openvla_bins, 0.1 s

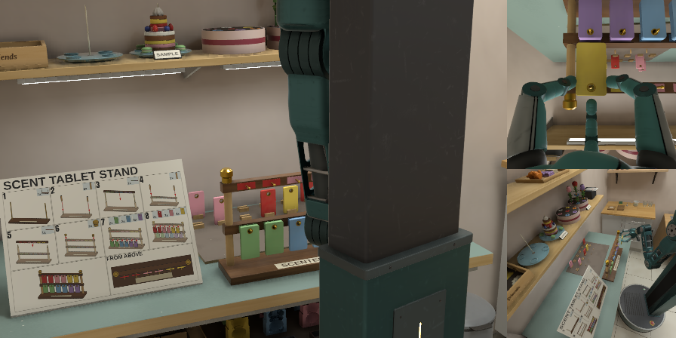R 286 3 1531, -25 35 90, -92 -37 -11, 45, tips 0 -34 152, 29 17 152, -22 12 150. Base. Camera 667, -3 -96 -28

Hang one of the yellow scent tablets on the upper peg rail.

128 128 129 128 128 128 51 128 128 128 128 128 128 128 128 128 128 128 128
